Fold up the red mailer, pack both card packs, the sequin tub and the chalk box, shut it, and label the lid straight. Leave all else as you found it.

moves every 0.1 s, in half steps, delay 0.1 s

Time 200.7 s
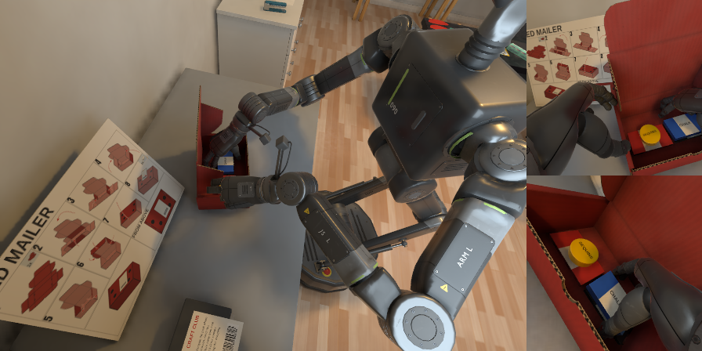C556 R481680381497600499416497446096t514490624i524602626m506601625r490540566l478539559e555652450 L489650342475586544596519519062t515492625i523414625m506415625r490460566l479461560e571617260

Rt503502501m501504502 L451508569498482537500i502503500e464562575
L442512551498484533500
L437512537499486527500i501499501
Rm501505501 L444510518i501497501
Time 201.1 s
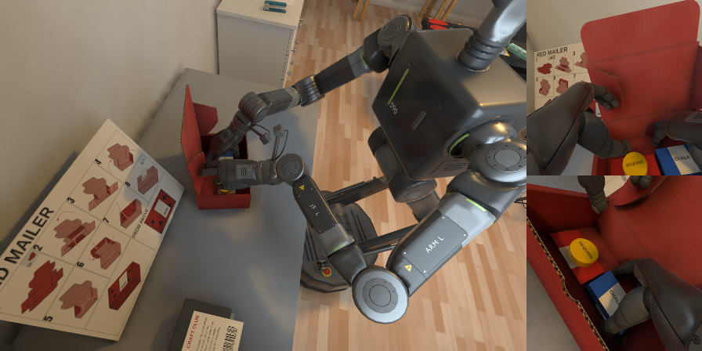C556 R481680381497600499416497446095t515491624i524602626m506601626r490540566l478539559e555652450 L478651355449578537586542530060t515492625i524419625m506415625r490460566l479461560e564630276

Rt503502501 L457506508499496506500
L474502501i500497500
R504522501
Rm501505500
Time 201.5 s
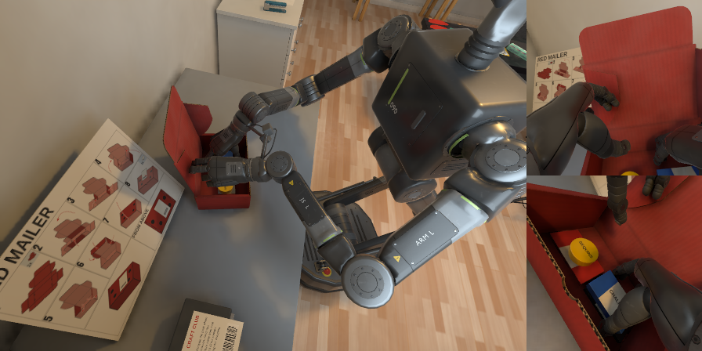C556 R481680381497600499416497446095t515492624i524602626m506601626r490540566l478539559e555652450 L472652356446576536584544531061t515492625i525416626m506416625r490460566l479461560e562632279

Li499498500m500498501
Rm501505500 Li499497499
Rt502501500 Lm501498500
hold
L522498498
Rm500505500 L565492501i500498500m500498500e524504474
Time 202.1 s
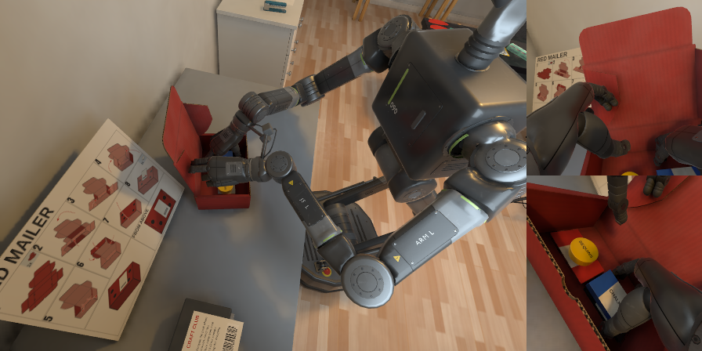C556 R482680381497600499416497446095t515491624i524602626m507602625r490540566l478539559e555652450 L472652356446576536584545531062t515492625i523415625m507415625r490460566l479461560e562632279

L602482492e539502457
L614468476m499500500e547494445
R504514501 L591446472497502496500m500501500e530482452
R504502501t502502501 L547418488493502495500i500501500e490462477
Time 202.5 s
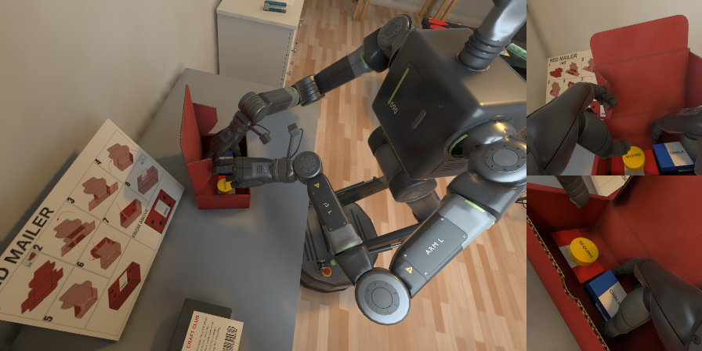C556 R482680381497600499416497446095t515491624i524602626m506602625r490540566l478539559e555652450 L491647353446576536584545531063t515492625i523413625m506413625r490460566l479461560e568632272

R502474500m500505501 L510398508486502492500t500495500i500506500m500505500e448444507
R500436500 L491388520480502487500t500489500i500512500m500511500e426426527
R500402500498498498500t499506500i500495500m500493500 L481394530473504484500t500489500i500513500m500512500e416418545
R509390503496494501500t498511500i500490500m500487500 L464400541469504483500t500490500i500512500m500512500e412412566
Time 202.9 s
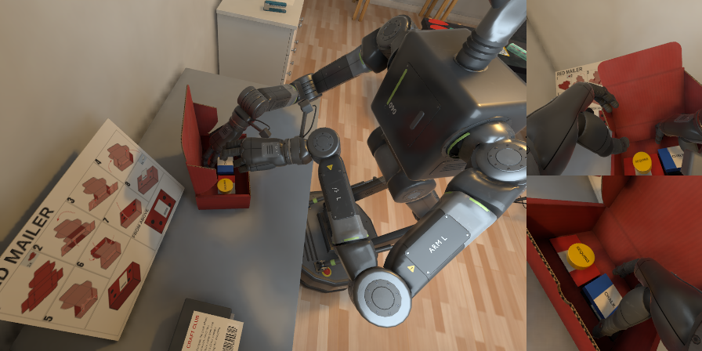C556 R482673381499600500416499446096t517493625i524602626m506607626r490540566l478539559e552651450 L493629354451582529587542526048t515485625i523422625m506422625r490460566l479461560e562623271

R521402506492486503500i500489499 L448414552467504483500t500491500i500504500m500505500e415412582
R537428512487478508500t499509499i500490499m500490499 L437422558467502483500t500497500i500504500m500505500e423410593
R547454516482472511500t500510500i500489500m500489500 L433428558469502483500t500496500i500503500m500503500
R552474519480468512500t500511500i500493501m500488500 L433430558471502485500t500497499i500502500m500503499r500500499
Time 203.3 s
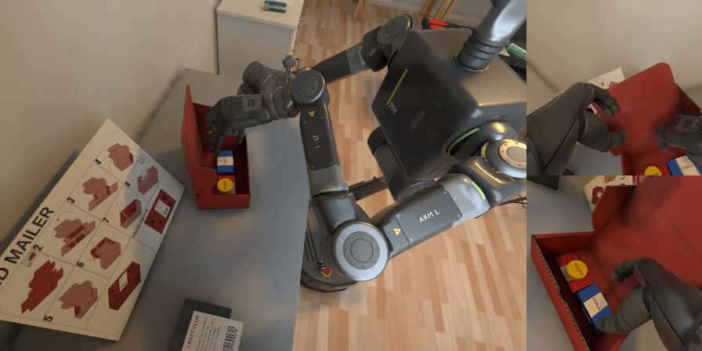C556 R486656382496600493422493437068t515506625i524587625m506592625r490540566l478539559e549647453 L483613363462592511592536515031t515476625i523430625m506431625r490460566l479461560e546606286

R545482525480468512500t500504500i500494500m500488500 L430436555478502490500t501488497i500505499m500506498r500500497l500500498
R536490532480468512500t500502500i500495500m500495500 L425448549484502493500t500498500i501500500m500501500r500500499l500500499
R521498539478468514500t500502500m500496500 L429472535491502497500t500494499i500503500m500503500r500500499l500500499
R508504543478468514500t500505500i499497500m500497500 L438500517t499505501i500499501m500498501r500500502l500500501
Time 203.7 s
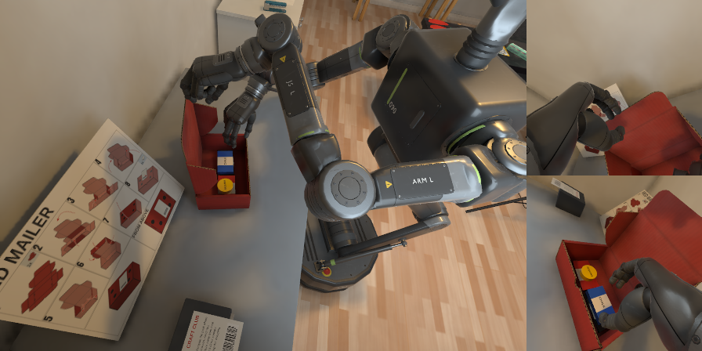C556 R494653387491597479439477424051t515513625i524579625m506580625r490540566l478539559e558648465 L469602373470595498595530509021t515470624i524433625m506435625r490460565l479461558e537591305

R498508545480468512500t501517497i499492499m500491498r500500497l501501498 L458516501
R492510546480468512500t500501500i500499500m500499500r499500500l501500500 L479514496t500505501r500500501
R490512546480470512500i500502500m500502500 Lm500499500
R488512549478470514500r500500502
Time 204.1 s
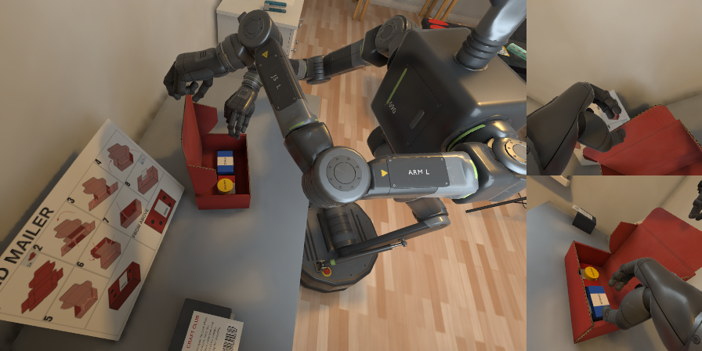C556 R493655397489591461461460417041t515519624i524576625m506576625r490540565l479539559e566647476 L462604374469595497595531508025t515473624i524433626m506433625r490460566l478461559e537590311

R489514553480468514500i500502500l500500501 L502498498
R488518557480468514500
R488528549482472511500
R492542534485478509500
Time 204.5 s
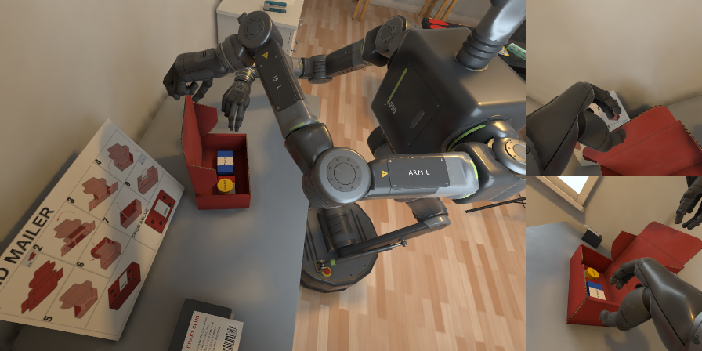C556 R490658406490585448479447418046t515517625i523577625m506578625r490540566l479539560e568647476 L462604374469595497595531508026t515474624i524433626m506433625r490460566l478461559e537590311

R497540519491486506500
R501524506
hold
hold
